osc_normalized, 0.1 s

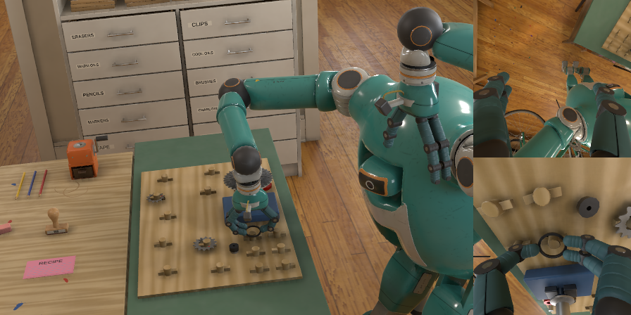R 391 -206 34, -7 -13 -99, 88 -48 0, 33, tips 0 -27 130, 12 23 131, -12 23 130. L 302 320 470, 0 0 -100, 0 -100 0, 126, tips 0 75 145, 12 -74 147, -12 -74 147. Base. Camera 1024 1226 1092, -34 -81 -47, -90 42 -7

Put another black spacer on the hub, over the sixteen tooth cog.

[-0.004, -0.003, 0.013, 0.073, -0.017, -0.001, 0.72, 0.000, 0.000, 0.000, 0.000, 0.000, 0.000, 0.000, 0.000, 0.000, 0.000, 0.000, 0.000, 0.000, 0.000, 0.000, -1.00, 0.000, 0.000, 0.000, 0.000, 0.000, 0.000, 0.000, 0.000, 0.000, 0.000, 0.000, 0.000]
